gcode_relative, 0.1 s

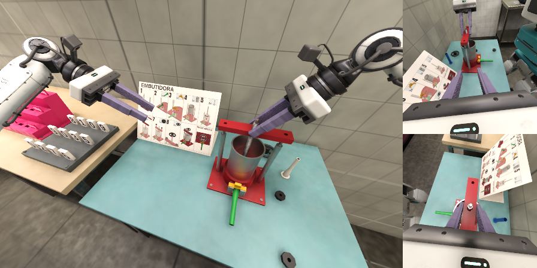R 470 -151 293, 15 56 -82, 96 -27 0, 37. L 499 182 327, -7 -82 -57, -100 9 0, 45. Base. Camera 153 2 561, 73 2 -68, 3 -100 0

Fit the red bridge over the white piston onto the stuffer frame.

T1 G91 G1 X0.1 Y0.0 Z-2.4 A0.0 B0.0 C0.0 S27.3
